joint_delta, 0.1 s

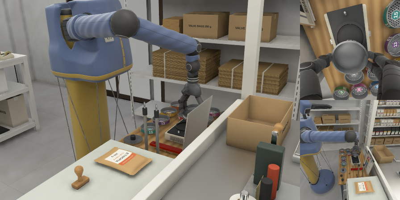R joints 100 25 -116 104 -68 4 3, 731 -77 880, 0 -1 -100, -96 27 0, 94, tips 0 -60 177, 15 56 178, -15 56 178. Torso joints 719. Base. Camera 1410 -1474 1556, -53 77 -36, 83 55 -4

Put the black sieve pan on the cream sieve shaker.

R500504499502500499498485t500529497i500476498m500476498 B500500500
